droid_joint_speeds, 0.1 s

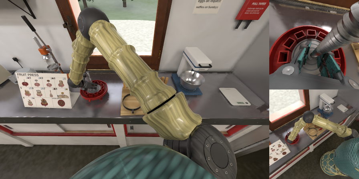R joints 116 2 18 86 94 51 -48, 897 -209 94, 35 -55 -76, -84 -54 1, 29. Torso joints 771. Base. Head -40 45. Camera 113 -53 752, 54 -45 -71, -64 -77 0

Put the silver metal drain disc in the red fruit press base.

[-0.06, -0.01, -0.01, -0.04, -0.02, -0.01, 0.01, 1.00, 0.000, 0.000, 0.000, 0.00, 0.00, 0.00]
